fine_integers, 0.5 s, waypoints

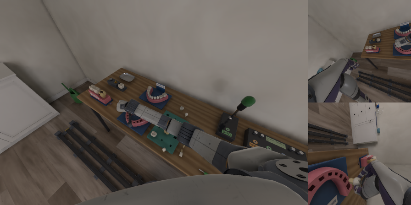R 641 93 106, 58 -20 -79, 29 96 -3, 11, tips 14 28 124, 15 63 126, 7 45 63, -10 43 56, -22 42 51. L 373 457 498, 0 0 -100, -100 0 0, 96, tips 15 12 123, 21 -106 124, 4 -106 125, -13 -107 122, -28 -104 102. Base. Head -11 50. Camera 127 -14 744, 63 -12 -76, -19 -98 0
64081,9315,10639,3536,24578,-1577,1075,1441,2826,12420,1513,6318,12553,667,4483,6276,-1040,4298,5584,-2207,4201,5113,37256,45724,49766,22198,-22225,-10,9600,1501,1199,12308,2111,-10567,12423,398,-10620,12530,-1255,-10690,12154,-2815,-10437,10222,0,0,0,-1934,8665

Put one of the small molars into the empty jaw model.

64118,9332,10256,3480,24659,-1412,0,1661,4365,11987,1797,4762,12039,665,4486,6269,-1060,4328,5554,-2142,4120,5102,37203,45695,49786,22192,-22229,1,9600,1501,1199,12308,2111,-10567,12423,398,-10620,12530,-1255,-10690,12154,-2815,-10437,10222,-12,-4,6,-1916,8663
